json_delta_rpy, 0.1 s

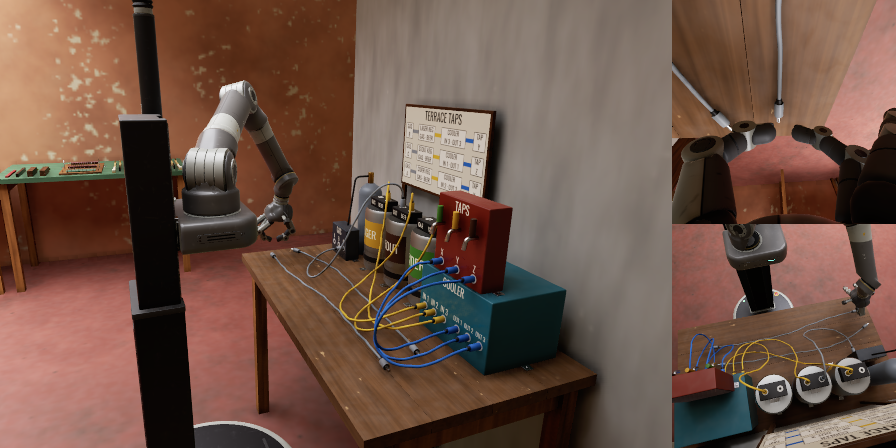R 390 545 82, -10 24 -97, -99 0 10, 19, tips 0 -22 158, 30 125 157, 0 20 160, -30 125 156. Base. Camera -150 -1258 696, 40 87 -28, 91 -41 2

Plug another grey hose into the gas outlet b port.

{"arm": {"position": {"x": 0.0, "y": 0.1, "z": -1.6}}}
